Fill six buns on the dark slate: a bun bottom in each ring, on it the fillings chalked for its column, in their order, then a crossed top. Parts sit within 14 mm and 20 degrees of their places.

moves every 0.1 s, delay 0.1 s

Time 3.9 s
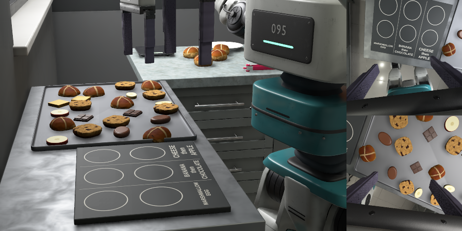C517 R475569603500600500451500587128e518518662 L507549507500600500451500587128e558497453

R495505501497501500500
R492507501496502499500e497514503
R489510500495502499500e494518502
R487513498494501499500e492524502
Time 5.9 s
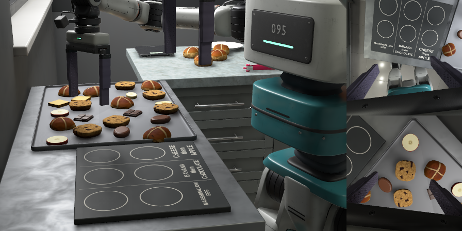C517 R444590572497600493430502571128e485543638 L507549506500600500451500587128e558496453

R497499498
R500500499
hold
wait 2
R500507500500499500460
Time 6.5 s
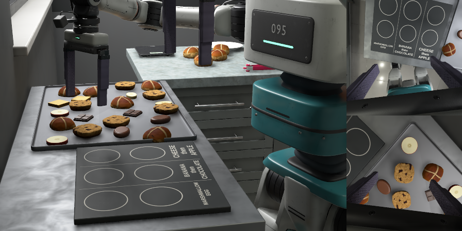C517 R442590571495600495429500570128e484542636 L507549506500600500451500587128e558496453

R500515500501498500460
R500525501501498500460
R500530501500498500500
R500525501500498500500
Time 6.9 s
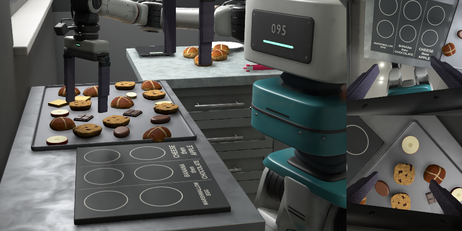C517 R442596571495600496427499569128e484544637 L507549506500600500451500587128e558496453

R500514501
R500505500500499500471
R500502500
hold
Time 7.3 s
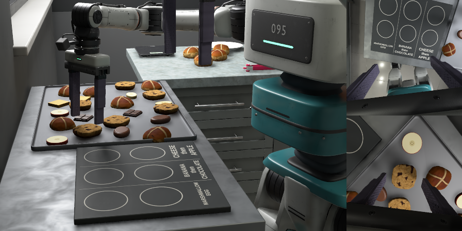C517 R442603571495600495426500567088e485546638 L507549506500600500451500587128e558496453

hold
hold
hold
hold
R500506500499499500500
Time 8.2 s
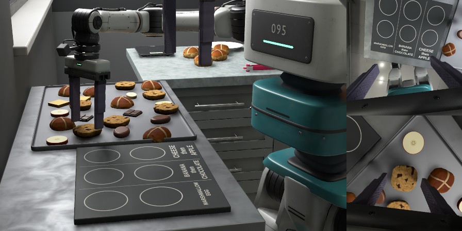C517 R442608571496600495424500565084e485548638 L507549507500600500451500587128e558496453

R500509500
R500504500
hold
hold
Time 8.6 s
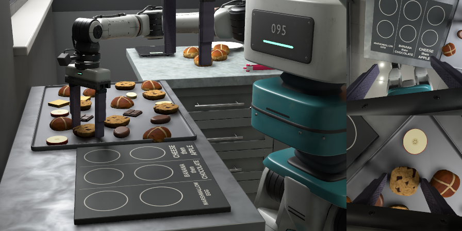C517 R442613571496600495424500565084e485549638 L507549506500600500451500587128e558496453

hold
R500499500500500500475
hold
hold
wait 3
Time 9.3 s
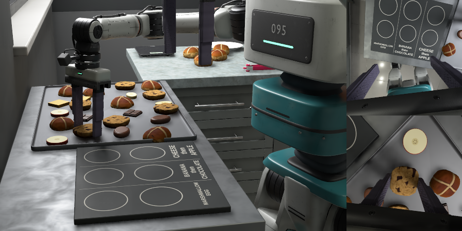C517 R442612571496600495424500565059e485549638 L507549506500600500451500587128e558496453

R500496499
R500488498500499500500
R503480489500497500500
R507476476500494500500e490492485
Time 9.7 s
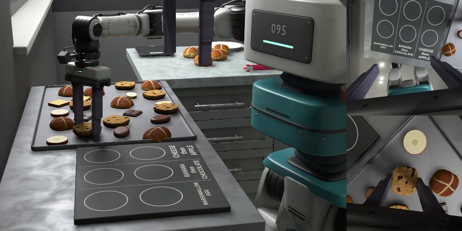C517 R442609570496600495423500564059e484548637 L507549507500600500451500587128e558496453

R508479469500492500500
R507487473500493500500
R505494482500495500500
R502498492
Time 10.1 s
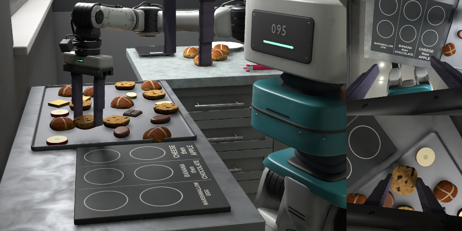C517 R446601559496600494417500556059e480546629 L507549506500600500451500587128e558496453

hold
hold
R503499489500497500500 L506500491
R506498476500494500500 L513500481
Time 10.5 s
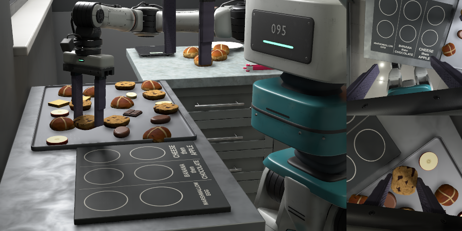C517 R446601558496600494417500555059e480546629 L507549507500600500451500587128e558496453

R509498462500491500500 L520500470
R512498453500489500500 L525500463
R513499449500487500500 L528500460
R513500449500487500500e491497458 L529500459e534507469
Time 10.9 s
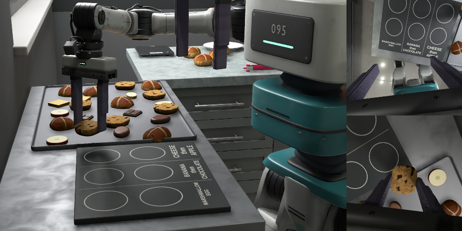C517 R450600543497600494410500544059e475547617 L515549495500600500451500587128e566498442

R513500450499487500500 L528500459e535508472
R513499450499487500500 L528500460e535511474
R513500450500487501500 L528500460e535513477
R513500449500487501500 L528500460e536514479
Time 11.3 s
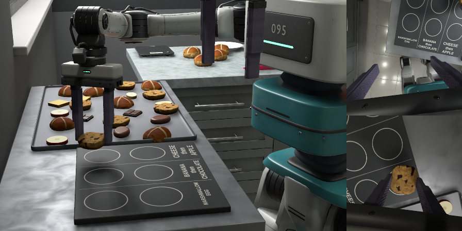C517 R456600518499600493403501523059e472545592 L529549475499600500451499587128e586504427

R513500449499488500500 L528500460e539510484
R513500450499488500500 L528500460e541507488
R513501450499487501500 L528499460e539512489
R513502450499487501500 L527500461e536513491
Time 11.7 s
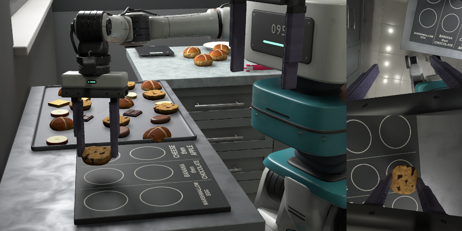C517 R461600499500600494400501507059e474545576 L539549460500600501451499587128e599507421

R513506450499488500500 L522500468e530508496
R512511453499488500500 L515500478e521505498
R508517466500491501500 L508500488
R504520480500495501500
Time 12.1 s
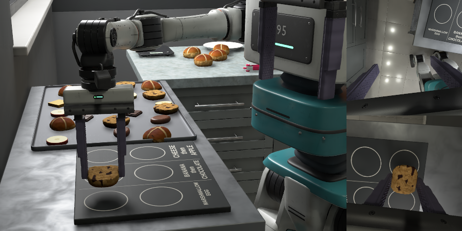C517 R467603477502600493401501488059e484544554 L549549446500600501451499587128e612512419

R501517491
R500510497
R500505500499500500500
R500502500
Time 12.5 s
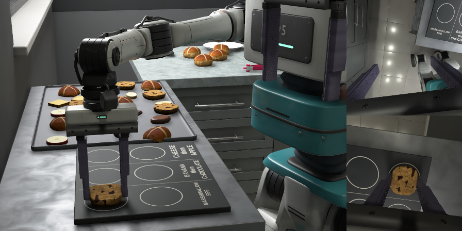C517 R468610472501600494401500483059e488546548 L549549445500600500451500587128e613512419

hold
hold
R500500500500500500525
hold
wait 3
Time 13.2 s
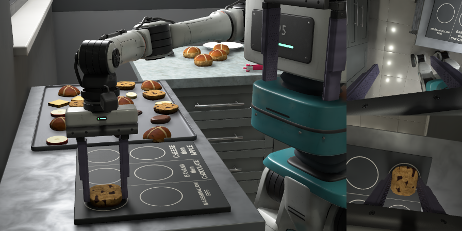C517 R468610472501600493401500483068e488547549 L549549445500600500451500587128e613512419

hold
R500498500
R500491501
R500484505500501500500
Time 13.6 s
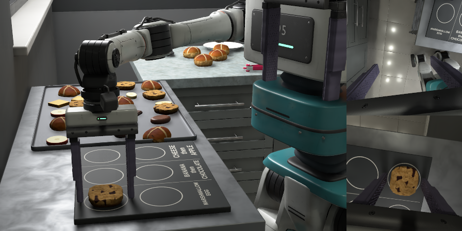C517 R468610472501600493401500483084e488547549 L549549445500600500451500587128e613512419

R499480519500503500500
R497479534501505500500
R495484547501508500500
R496491554501509500500e476501552
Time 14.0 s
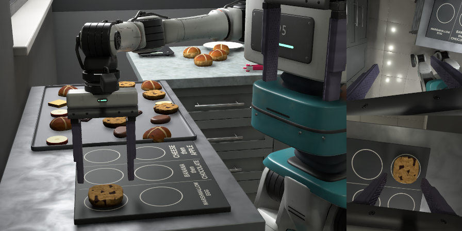C517 R467601482500600493401499488084e479544563 L549549445500600500451500587128e613512419

R497497557501509499500e480501555
R497499557502509499500
R496500558502509499500
R496501558502509499500
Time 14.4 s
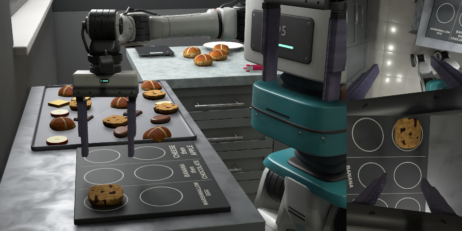C517 R465599506499600494400499502084e472545587 L549549445500600500451500587128e613512419

R496501558502509499500
R496501557502509499500
R496501557502509499500e506498551
R496501557502509499500
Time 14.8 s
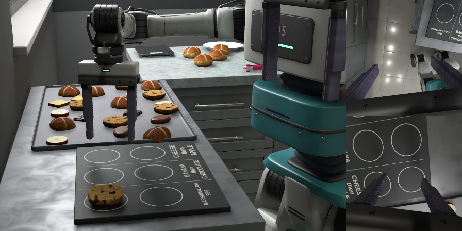C517 R464599528499600496401499514084e473547604 L549549445500600500451500587128e613512419

R496500557501510499500
R497500557501509499500
R496500557502509499500
R496501556502509499500
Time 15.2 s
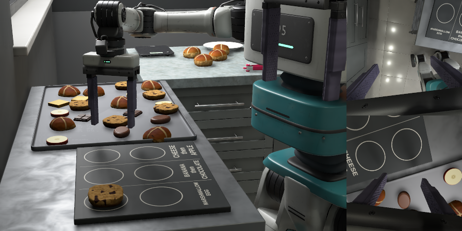C517 R462600552499600497404500528084e479546627 L549549445500600500451500587128e613512419

R496502556502509499500
R496502555501509500500
R497504550501508500500
R497506543502507499500
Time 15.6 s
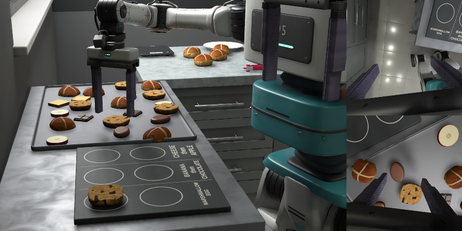C517 R460600577499600498409500541084e491545646 L549549445500600500451500587128e613512419

R498507528501505499500
R499507515
R499504506
R499501501501500500500
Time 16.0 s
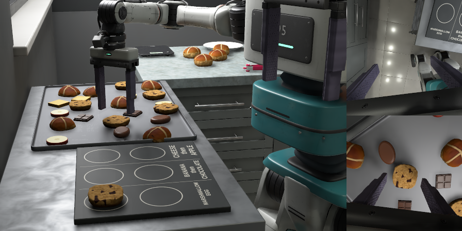C517 R460603590500600499412501547084e499544654 L549549445500600500451500587128e613512419

hold
hold
R500506500500499500500
R500513499500497500500
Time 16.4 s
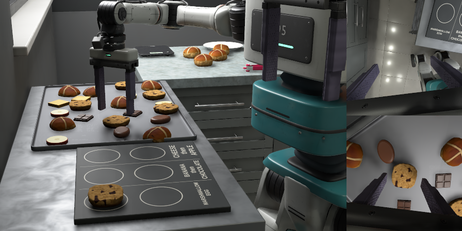C517 R460603590500600500412500547084e499544654 L549549445500600500451500587128e613512419

R500518499
R500519499
R500515500500499501500
R500509500
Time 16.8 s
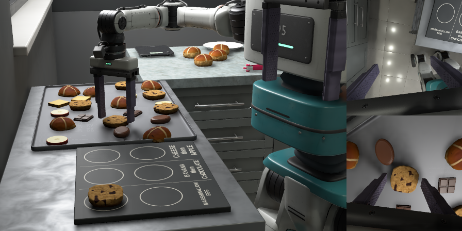C517 R460610590500600500411500545084e499545654 L549549445500600500451500587128e613512419

R501504500500500500500
R500501500
hold
hold
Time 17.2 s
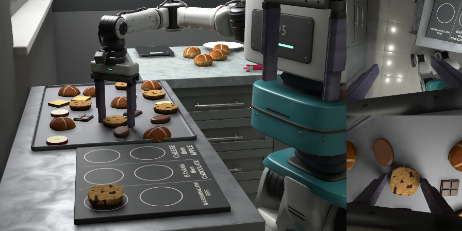C517 R460613590500600500410500545084e499545654 L549549445500600500451500587128e613512419

R500500500500500500474
hold
hold
hold
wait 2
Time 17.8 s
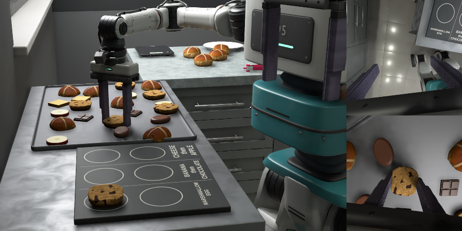C517 R460613590500600500410500545059e499545654 L549549445500600500451500587128e613512419

R500498500
R500491499
R500483495500499500500
R501478482500496500500
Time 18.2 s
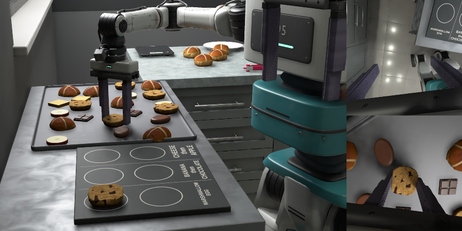C517 R460610590500600500410500544058e499545654 L549549445500600500451500587128e613512419

R501476470500494500500e478498479
R501482469500494500500
R501491476500495500500
R501497487
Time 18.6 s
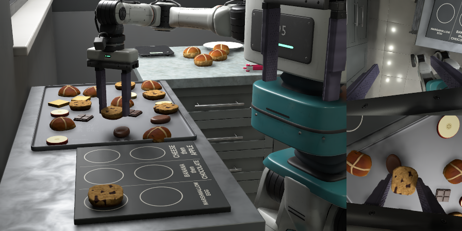C517 R460601577500600500407500536058e490545645 L549549445500600500451500587128e613512419

hold
hold
hold
R501499488500497500500
R501498475500495500500
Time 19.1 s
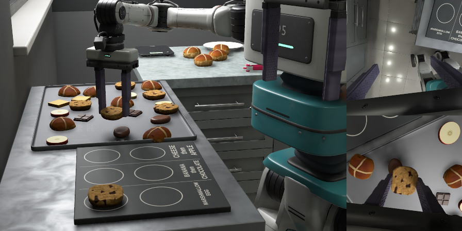C517 R460601576500600500407500536058e490545645 L549549445500600500451500587128e613512419

R501498461500492500500
R501499453500490500500
R502499449500490500500
R502500449500490500500e480498454
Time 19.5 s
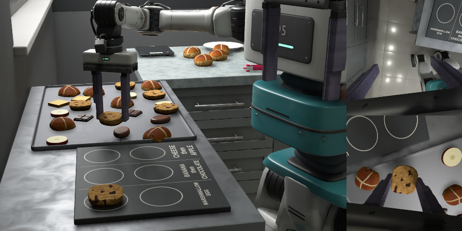C517 R461600561500600500403500525058e481546632 L549549445500600500451500587128e613512419

R502500448499490500500
R502499448499490500500
R502500449500490501500
R502501449500489501500
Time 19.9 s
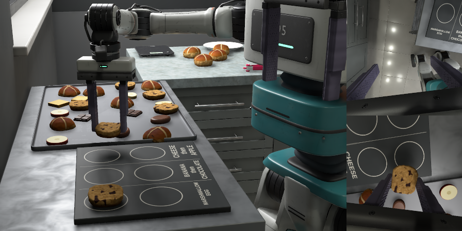C517 R462600536501600501400500508058e473546606 L549549445500600500451500587128e613512419

R502501449499489500500
R502503449499490500500
R502507449499490501500
R502511452499490501500
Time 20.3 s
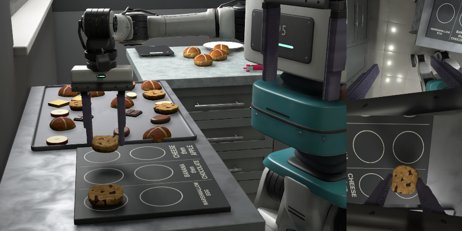C517 R462601516501600501400501494058e472546589 L549549445500600500451500587128e613512419

R501517465499493501500
R500520480499496500500
R499517492e502505494
R500511498
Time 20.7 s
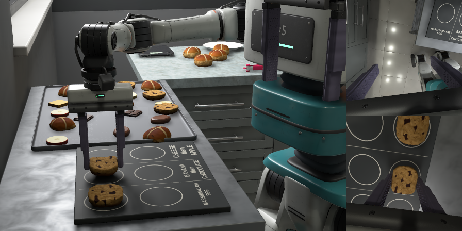C517 R463608501500600501401500483058e475548574 L549549445500600500451500587128e613512419

R500504500
hold
hold
R500500500500500500522
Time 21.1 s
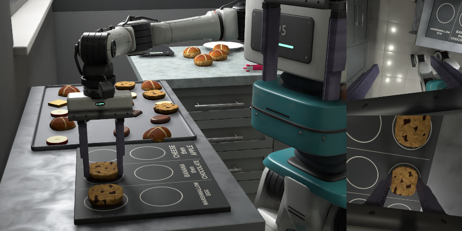C517 R463610500500600500401500483058e475549574 L549549445500600500451500587128e613512419

hold
hold
hold
hold
hold
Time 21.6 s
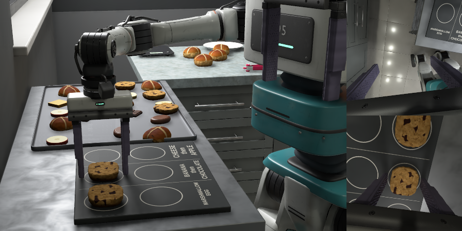C517 R463610500500600500401500483080e475549574 L549549445500600500451500587128e613512419

R500499500
R500492501
R500483504500502501500
R499478518500507501500
R499479535501512500500
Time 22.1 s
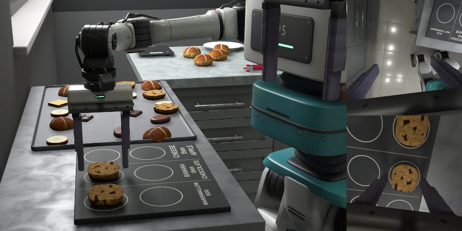C517 R463604503499600500401499488080e474547577 L549549445500600500451500587128e613512419

R500485547502516499500
R501491553502518499500e495498548
R503496555502519499500e498499551
R504498555502519499500e501499548
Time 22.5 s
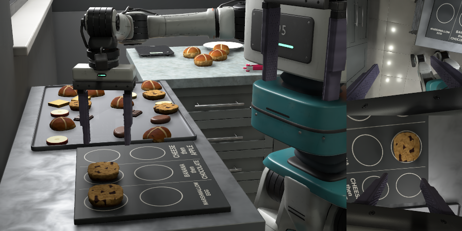C517 R463600525500600502401500513080e472546597 L549549445500600500451500587128e613512419

R506500554503520499500 Le500500500
R508500554503520499500
R509500554502519499500
R511502554502519498500
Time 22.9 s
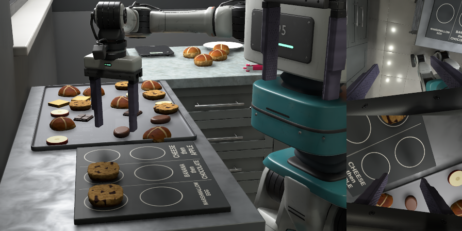C517 R466599546501600504408499538080e474545614 L549549445500600500451500587128e613512419

R512500552502520498500
R514500552502520498500
R515500552502519498500
R516500551502519498500
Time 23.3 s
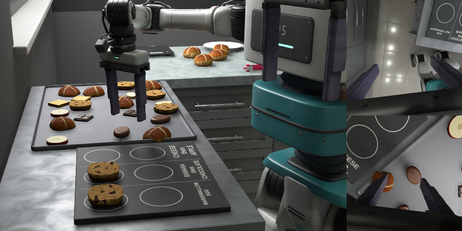C517 R472599571505600505425500566080e486545640 L549549445500600500451500587128e613512419

R518500550502519498500
R520500550502519498500
R521500549502519498500
R522500549501519498500
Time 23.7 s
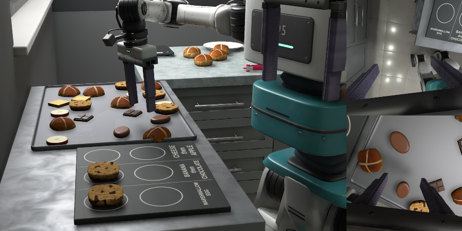C517 R481599593508600505448500585080e504542658 L549549445500600500451500587128e613512419

R524501549501519498500
R525502548501519498500
R524504543501517498500e556494520
R522506536501515498500
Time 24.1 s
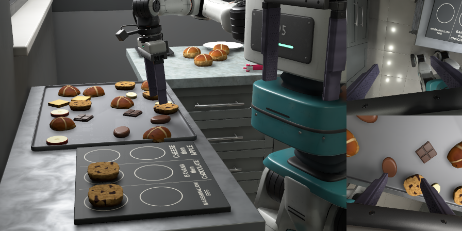C517 R490600611512599503470500596080e524538668 L549549445500600500451500587128e613512419

R515507524501510498500
R508506513501505499500
R503504505
hold
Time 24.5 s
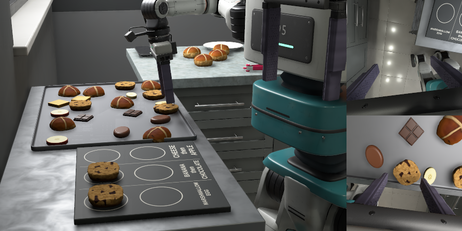C517 R496603620514599502483500599080e539537672 L549549445500600500451500587128e613512419

hold
hold
R499500500500500500507
hold
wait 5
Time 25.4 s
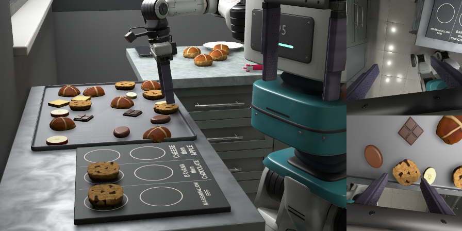C517 R496603620514599502483500599080e539537672 L549549445500600500451500587128e613512419

hold
hold
hold
R500500500500498500500
R499500501500495500500
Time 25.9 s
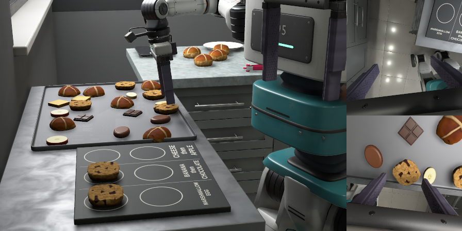C517 R496603620514599502482500598087e539537672 L549549445500600500451500587128e613512419

R498500501500491500500
R497500500500486500500
R497501500500483500500
R497501500500482500500
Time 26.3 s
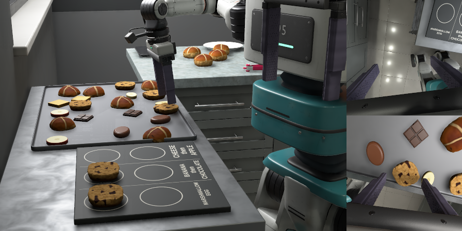C517 R495603620513599504466500594087e538537672 L549549445500600500451500587128e613512419

R497502500500482500500
R497503500500482500500
R498509500500485500500
R499518500500491500500
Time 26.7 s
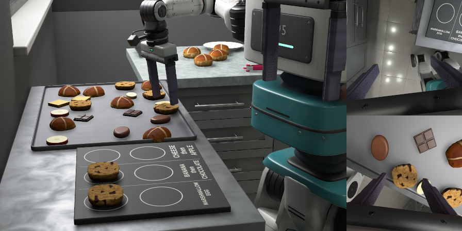C517 R493605621511599508441500581087e535536671 L549549445500600500451500587128e613512419

R499521500500496500500e498501500
R500516500e500503501
R500509500
hold
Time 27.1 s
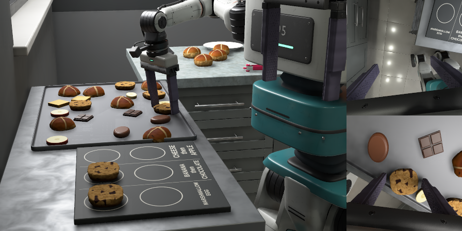C517 R493612621511599508438500578087e534537671 L549549445500600500451500587128e613512419

R500501500 L500500500
hold
hold
R500500500500500500474
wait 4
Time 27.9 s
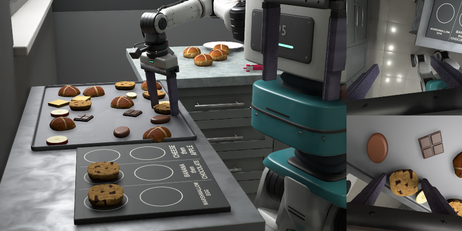C517 R493612621511599508438500578087e534537671 L549549445500600500451500587128e613512419

hold
hold
hold
R500495500
R499487499
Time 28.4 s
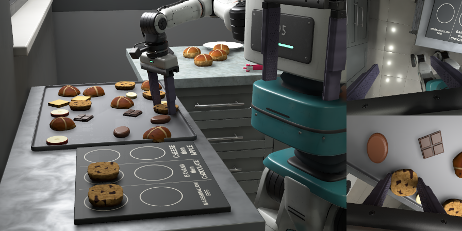C517 R493612621511599508438500578062e534537671 L549549445500600500451500587128e613512419

R496480490500502500500
R491477476500505500500
R488480470500507500500
R490487474500507500500
